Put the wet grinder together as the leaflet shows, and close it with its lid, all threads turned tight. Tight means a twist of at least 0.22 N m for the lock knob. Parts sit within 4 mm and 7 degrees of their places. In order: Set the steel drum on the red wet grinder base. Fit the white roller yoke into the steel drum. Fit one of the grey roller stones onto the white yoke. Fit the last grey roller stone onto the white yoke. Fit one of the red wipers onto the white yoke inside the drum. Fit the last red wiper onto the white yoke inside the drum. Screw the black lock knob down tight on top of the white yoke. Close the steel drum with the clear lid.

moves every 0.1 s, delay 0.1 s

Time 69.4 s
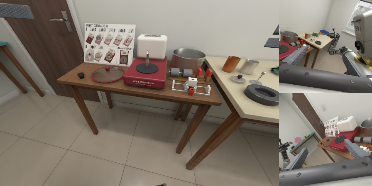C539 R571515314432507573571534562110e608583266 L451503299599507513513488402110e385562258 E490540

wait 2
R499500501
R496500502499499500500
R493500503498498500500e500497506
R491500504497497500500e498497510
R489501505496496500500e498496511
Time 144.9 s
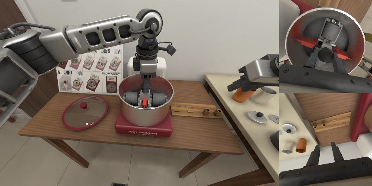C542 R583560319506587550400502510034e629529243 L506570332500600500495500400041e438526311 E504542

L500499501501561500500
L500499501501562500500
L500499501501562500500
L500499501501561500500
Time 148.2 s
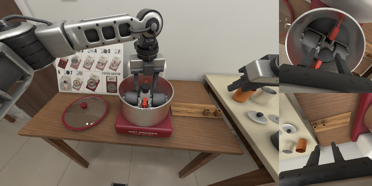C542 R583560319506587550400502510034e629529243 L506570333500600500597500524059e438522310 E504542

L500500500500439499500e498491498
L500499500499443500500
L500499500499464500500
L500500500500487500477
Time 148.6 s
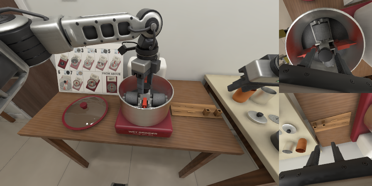C542 R583560319506587550400502510034e629529243 L506570333500600500545500589059e438519310 E504542

hold
L500500500500500500500
hold
L500500500500504500500
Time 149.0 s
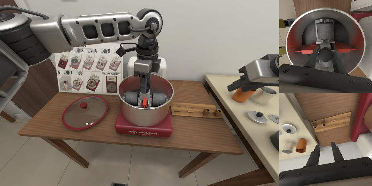C542 R583560319506587550400502510034e629529243 L506570333500600500534500594041e438519309 E504542

L500500500500525500500
L500500500500548500500
L500500500500559500500
L500500500501561500500
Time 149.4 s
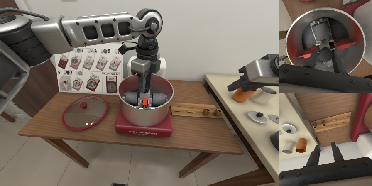C542 R583560319506587550400502510034e629529243 L506570333500600500564500577041e438520310 E504542

L500500500501562500500
L500500500500562500500
L500500500500561500500
L500500500500561500500
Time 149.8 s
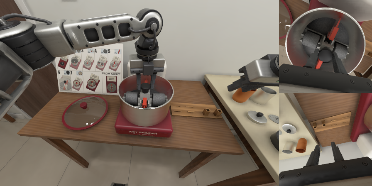C542 R583560319506587550400502510034e629529243 L506570333500600500600500498041e438522310 E504542

L500500500500562500500
L500500500500562500500
L500499500501562500500
L499499500501561500500
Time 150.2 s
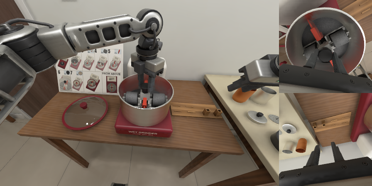C542 R583560319506587550400502510034e629529243 L506570333500600500561500420041e438524310 E504542

L499499500501561500500
L499499501501562500500
L499499501501562500500
L499499501501561500500
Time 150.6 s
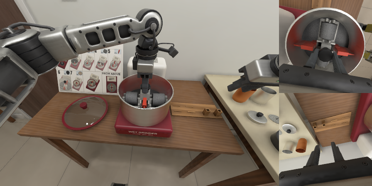C542 R583560319506587550400502510034e629529243 L506570332501600500476500403041e438526311 E504542

L499499501501561500500
L500499501501562500500
L500499501501562500500
L500499501501561499500
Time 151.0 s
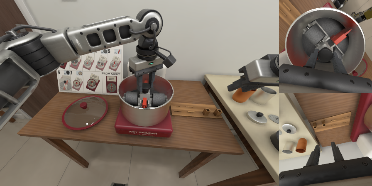C542 R583560319506587550400502510034e629529243 L506570332500600499409500459041e439527311 E504542

L500499501501561499500
L500499501501558499500
L500499501500537499500
L500499501500514499500
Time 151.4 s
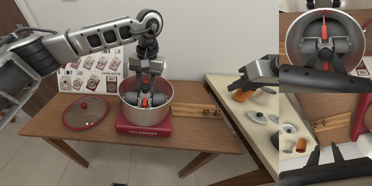C542 R583560319506587550400502510034e629529243 L506570332500600500410500543041e439528311 E504542

hold
hold
L500499501500499500518
hold
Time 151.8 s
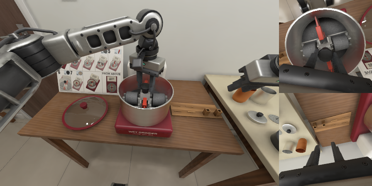C542 R583560319506587550400502510034e629529243 L506570332500600500416500555041e439528311 E504542

hold
L500500500500500499500
L500500500500496499500
L500500500500476500500
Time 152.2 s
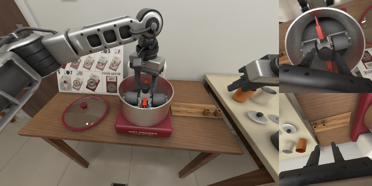C542 R583560319506587550400502510034e629529243 L506570333500600500416500554059e439528311 E504542

L500500499500454500500
L500500499500442500500
L500500500500440500500
L501500500499440500500
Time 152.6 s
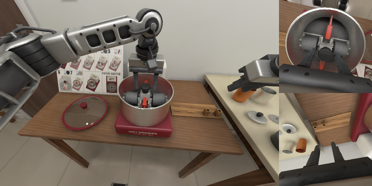C542 R583560319506587550400502510034e629529243 L506570333500600500400500501059e438528311 E504542

L501500500499440499500
L500500500500439499500
L499500500500439500500e498494499
L500500500500440500500
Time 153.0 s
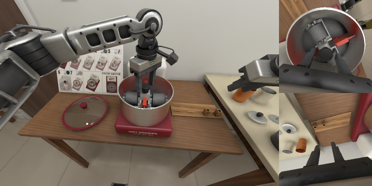C542 R583560319506587550400502510034e629529243 L506570333501600500435501424059e438527311 E504542

L500500500500440500500
L500500500500440500500
L500500500499440500500
L500500500499440500500
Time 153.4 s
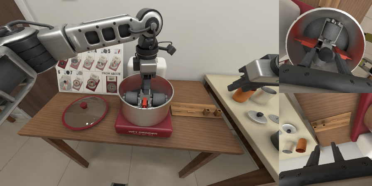C542 R583560319506587550400502510034e629529243 L506569333500600500517500402059e438525310 E504542

L500500500500440500500
L500500500500439500500
L500500500500439500500
L500500501500440500500
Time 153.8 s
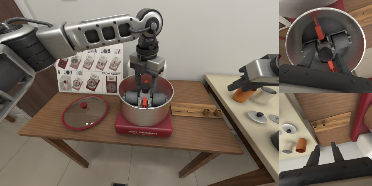C542 R583560319506587550400502510034e629529243 L506570333500600500587500451059e438524310 E504542

L500500500500440500500
L500500500500440500500
L500500500500444500500
L500500500500464500500
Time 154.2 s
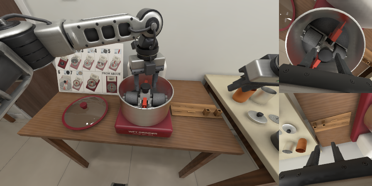C542 R583560319506587550400502510034e629529243 L506570333500600500593500536059e438522310 E504542

L500500500500486500477
hold
hold
hold
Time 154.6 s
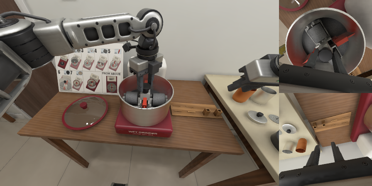C542 R583560319506587550400502510034e629529243 L506570333500600500577500564041e438521310 E504542

L500500500500504500490
L500500500500523500490
L500500500500544500490
L500500500500555500500
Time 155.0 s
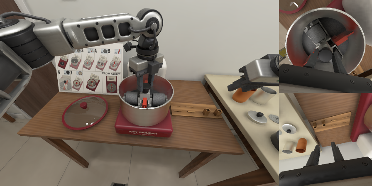C542 R583560319506587550400502510034e629529243 L506570333500600500585500553040e438522310 E504542

L500500500500557500500
L500499500500557500500
L500499500500557500500
L500499500500556500500
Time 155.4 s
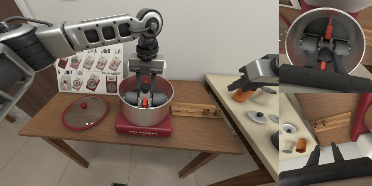C542 R583560319506587550400502510034e629529243 L506570333500600500597500475040e438523310 E504542

L500499500500556500500
L500499500500557500500
L499499500501557500500
L499499500501557500500
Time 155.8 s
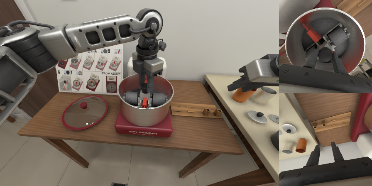C542 R583560319506587550400502510034e629529243 L506570332500600500547500412040e438525311 E504542

L499499500501557500500
L499499501501557500500
L499499501501557500500
L499499501501557500500
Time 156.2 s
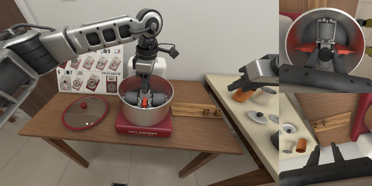C542 R583560319506587550400502510034e629529243 L506570332500600500466500406040e438526311 E504542

L499499501501556500500
L499499501501556500500
L500499501501557500500
L500499501501557499500
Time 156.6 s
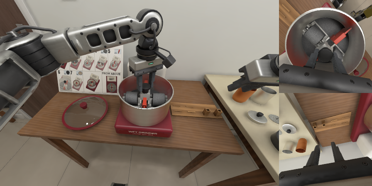C542 R583560319506587550400502510034e629529243 L506570332500600499408500461040e439527311 E504542

L500499501501557499500
L500499501501557499500
L500499501501553499500
L500499501500534499500
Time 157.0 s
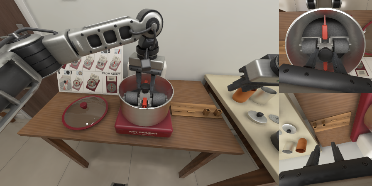C542 R583560319506587550400502510034e629529243 L506570332500600500409500542040e439528311 E504542

hold
hold
hold
L500499501500502499518
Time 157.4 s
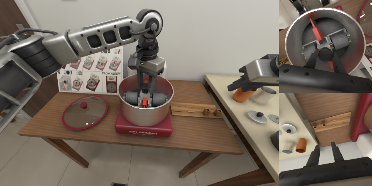C542 R583560319506587550400502510034e629529243 L506570332500600500424500565040e439529311 E504542

hold
L500499500500501500500
hold
L500496500
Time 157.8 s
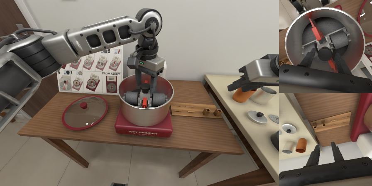C542 R583560319506587550400502510034e629529243 L506569333500600500425500567058e439528311 E504542

L500488500
L495479500501495499500e493482497
L484473499502486499500e482473494
L469476500504474497500e466478491
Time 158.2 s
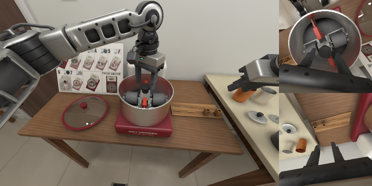C542 R583560319506587550400502510034e629529243 L506565333501600501424500565058e438525310 E504542

L457488500505461496500
L452499500505452494500
L453505500505449492500
L456507500505449490512
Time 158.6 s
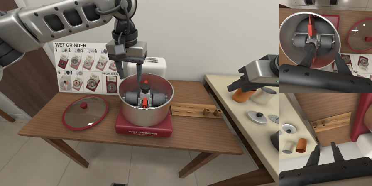C542 R583560319506587550400502510034e629529243 L489559333504600509402502518058e420520306 E504542

L459508500505449489500
L461509500504450488500
L463510501503450486500
L463511501503450484500
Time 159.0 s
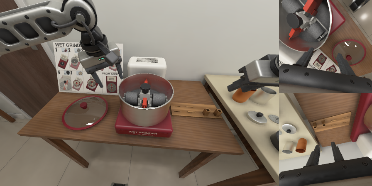C542 R583560319506587550400502510034e629529243 L472562332509597521417519448070e401524296 E504542

L464512501502451483500e466510467
L464513501501452482500
L464513502501452480500
L464516502501452478500
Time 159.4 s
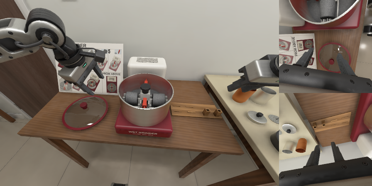C542 R583560319506587550400502510034e629529243 L456567333513594533478535409070e386529282 E504542

L463517502500453477500
L463521502499455476500
L463525503499455475500
L467530504499459475500
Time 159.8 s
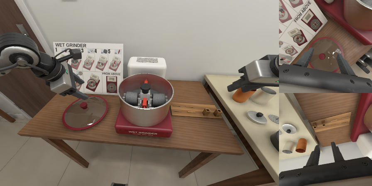C542 R583560319506587550400502510034e629529243 L440575334517588544551530420070e376534264 E504542

L475533506499465477500
L484530506499474482500
L493521505499483489500
L498512503499491495500
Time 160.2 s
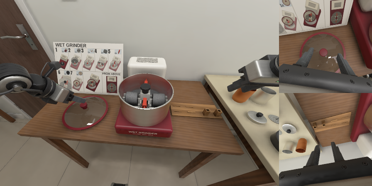C542 R583560319506587550400502510034e629529243 L429588336521583552590505457070e372536252 E504542

L500505501500497498500
hold
hold
hold
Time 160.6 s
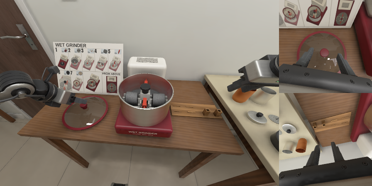C542 R583560319506587550400502510034e629529243 L429591337521582554594500465070e372537251 E504542

L501505501
L502511502
L502518504
L502523505
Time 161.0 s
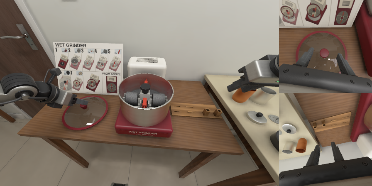C542 R583560319506587550400502510034e629529243 L429593337521582554593500464070e373537252 E504542

L502522505
L501519504
L501513503
L501508502500500500460
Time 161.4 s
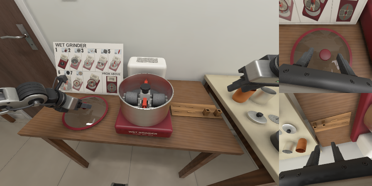C542 R583560319506587550400502510034e629529243 L430603339521582554593500464070e373539256 E504542

L500504501500500500460
L500502500500500500460
L500501500500500500467
hold
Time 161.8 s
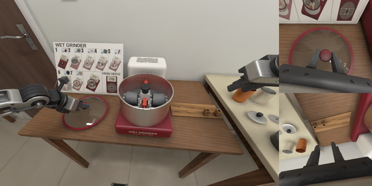C542 R583560319506587550400502510034e629529243 L430604340521582554593500464033e374540257 E504542

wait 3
L500493500
L500482500
L501464500
L502449500
L505441500
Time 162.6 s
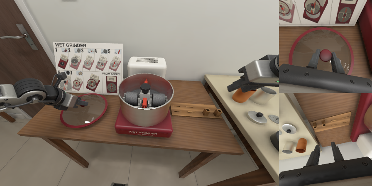C542 R583560319506587550400502510034e629529243 L430597339521582553593500464033e373538255 E504542

L510438499
Re499500500 L518439499e504489514
L526442498e507488523
L535448498e512485532
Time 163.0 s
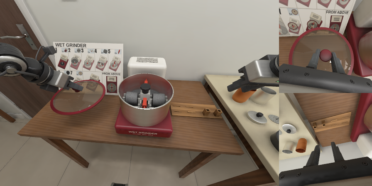C542 R583560319506587550400502510034e630529243 L434571339521582553593500464033e374535258 E504542

L542455497
L550463497
L555470496
L559478495
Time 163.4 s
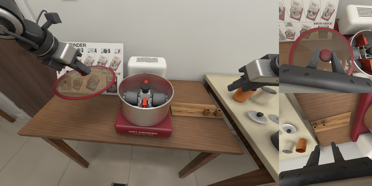C542 R583560319506587550400502510034e629529243 L451552338520582553593500464033e381528273 E504542

L561485495
L563492495
L563496495e550482536
L562502495e552485531
